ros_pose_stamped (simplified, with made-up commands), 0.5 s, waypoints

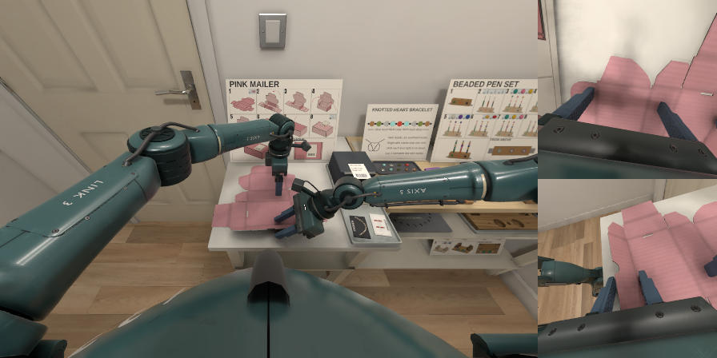R 362 -30 23, -1 71 -71, 100 0 -1, 40. L 554 -35 14, 0 -1 -100, -100 3 0, 110. Base. Head 0 46. Camera 108 0 477, 70 0 -72, 0 -100 0
right_pose: {position: {x: 0.3619, y: -0.0304, z: 0.0225}, orientation: {x: -0.654, y: -0.652, z: -0.266, w: 0.276}}
right_gripper: {position: 0.0400}
left_pose: {position: {x: 0.5536, y: -0.0351, z: 0.0140}, orientation: {x: 0.697, y: -0.717, z: 0.003, w: 0.003}}
left_gripper: {position: 0.1096}
base: {forward: 0.0000, left: 0.0000, turn_left: 0.000}
head: {pan: -0.001, tilt: 0.802}

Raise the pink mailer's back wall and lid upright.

right_pose: {position: {x: 0.3628, y: -0.0303, z: 0.0153}, orientation: {x: -0.654, y: -0.652, z: -0.265, w: 0.277}}
left_pose: {position: {x: 0.5702, y: -0.0300, z: 0.0075}, orientation: {x: 0.707, y: -0.708, z: 0.002, w: 0.003}}
left_gripper: {position: 0.1097}
